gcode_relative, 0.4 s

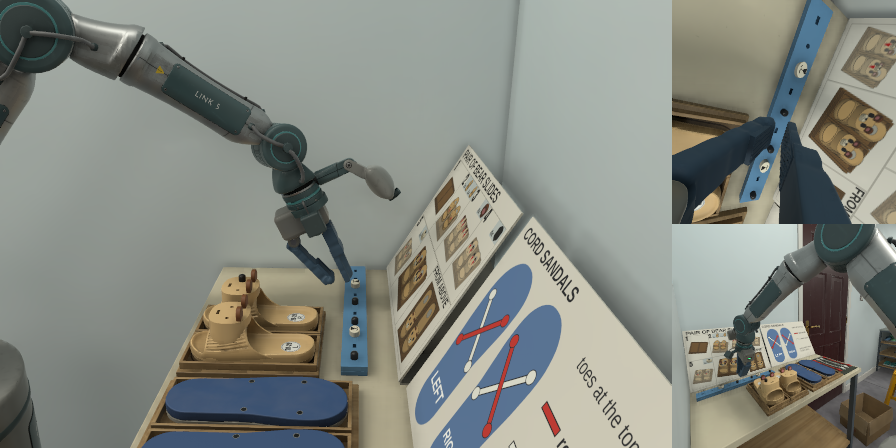R 662 -208 77, 36 -20 -91, 77 -48 41, 13. Base. Camera 111 -1013 517, 52 78 -34, 83 -56 0

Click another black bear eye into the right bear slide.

G91 G1 X11.0 Y-4.3 Z-13.4 A-0.5 B-0.1 C-2.3 S13.1
